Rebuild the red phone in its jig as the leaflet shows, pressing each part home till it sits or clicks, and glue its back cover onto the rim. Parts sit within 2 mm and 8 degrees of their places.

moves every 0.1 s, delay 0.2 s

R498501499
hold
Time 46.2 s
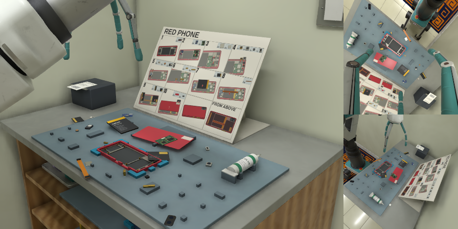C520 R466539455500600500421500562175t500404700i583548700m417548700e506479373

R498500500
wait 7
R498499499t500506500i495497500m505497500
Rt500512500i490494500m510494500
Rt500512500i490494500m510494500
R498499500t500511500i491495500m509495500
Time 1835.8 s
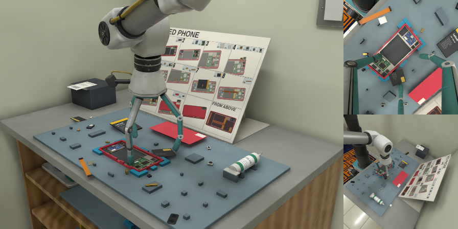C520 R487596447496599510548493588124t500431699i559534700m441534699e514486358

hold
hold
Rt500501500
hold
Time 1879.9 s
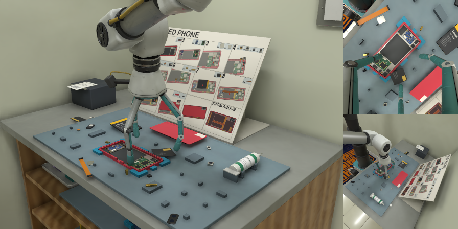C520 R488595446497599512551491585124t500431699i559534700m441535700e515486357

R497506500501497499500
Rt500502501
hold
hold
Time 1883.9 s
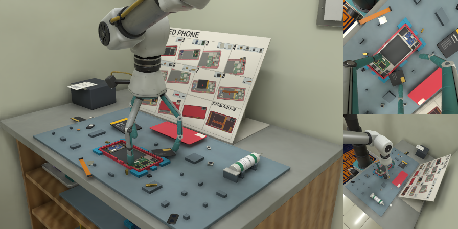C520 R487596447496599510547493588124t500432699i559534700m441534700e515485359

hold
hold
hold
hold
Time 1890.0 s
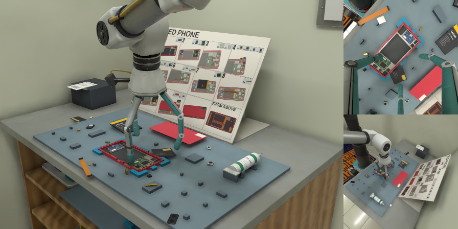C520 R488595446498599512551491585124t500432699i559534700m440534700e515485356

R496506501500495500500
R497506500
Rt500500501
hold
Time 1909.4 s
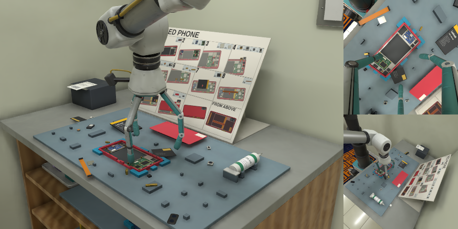C520 R488594446498599512551491585124t500432700i559534700m441534699e515485356

R498509499499500501500
R497509501499497501500
R496507502500495501500e500499509
R496506501500495500500
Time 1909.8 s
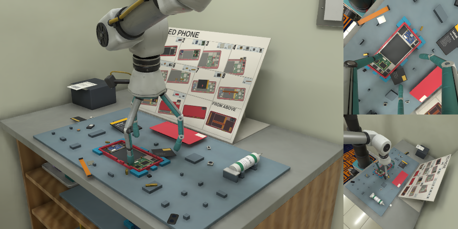C520 R488595446497599512551491585124t500432699i559534700m441534699e515486356

R497505500
R498505499501499499500t500501501
hold
hold
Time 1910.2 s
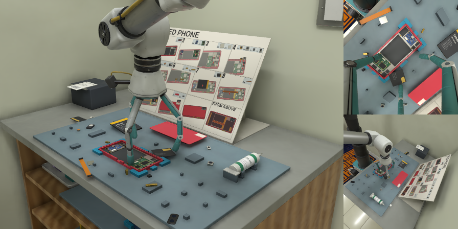C520 R487596446495599510547493588124t500431699i559534700m441534699e515485359

Rt500500501
hold
Rt500500501
Rt500500501
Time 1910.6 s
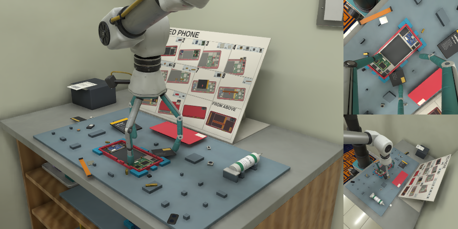C520 R487596446495599510547493588124t500432699i559534700m441534699e515485359

hold
hold
hold
hold
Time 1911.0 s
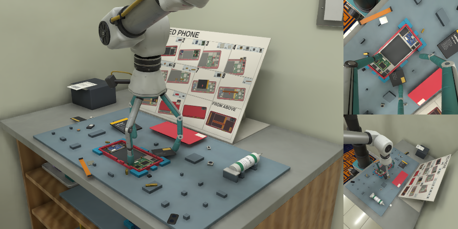C520 R487596446495599510547493588124t500432700i559534700m441534699e515485359

hold
hold
hold
hold
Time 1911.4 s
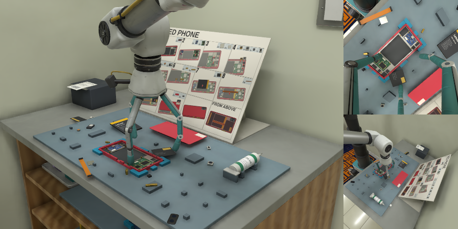C520 R487596446496599510547493588124t500431700i559534700m441534699e515485359

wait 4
R499504499t500501500
R500500498502503498500
R501495497503506498500
R501494497m500499500
hold
hold
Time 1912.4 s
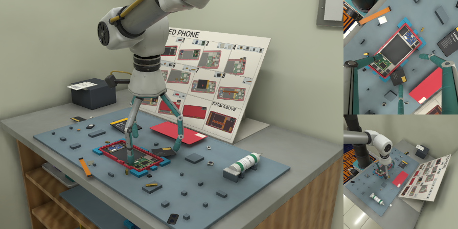C520 R488595446497599511550492586123t500432700i559534700m441534699e515485358

Rt500499500
R498505500500500500500
R498509500499500501500
R497510501499497501500
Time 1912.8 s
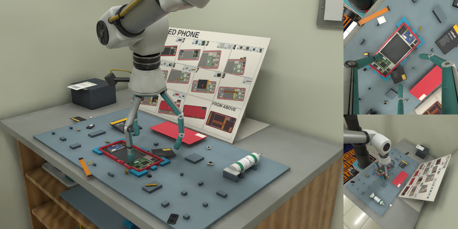C520 R488594446498599513551490585124t500432700i559534700m440534699e515484356

R496507502499495500500
R496506501500495499500
R497506500501497499500t500501500
R498505499
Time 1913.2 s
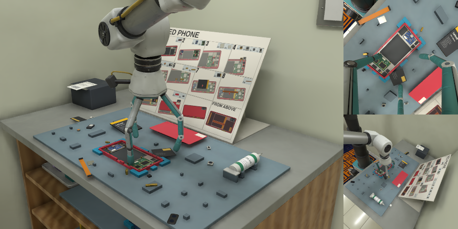C520 R488596446496599511548493587124t500431699i559534700m440534699e515485358

hold
Rt500501501
hold
hold
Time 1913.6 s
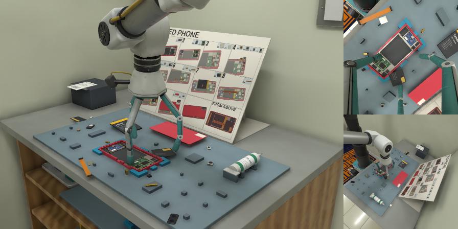C520 R487596446496599510547493588124t500431699i559534700m440534699e515485359

Rt500501501
hold
hold
hold
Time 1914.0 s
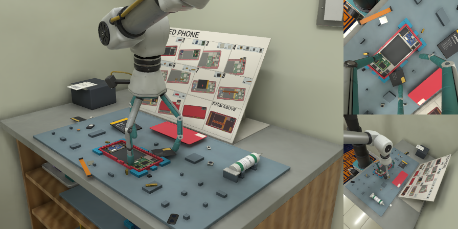C520 R487596446496599510547493588124t500432699i559534700m440534699e515485359

hold
hold
Rm500501500
hold
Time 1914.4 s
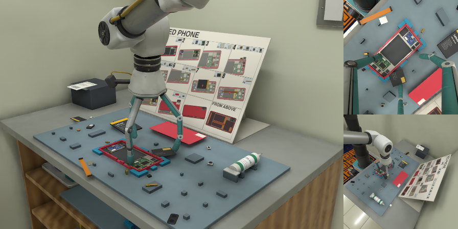C520 R487596446496599510547493588124t500431699i559534700m440534699e515485359

Rt500501501
Rm501500500
hold
hold
Rm500499500
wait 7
R500500498502503499500
R501495497502505498500
R501494497503505498500t500501500
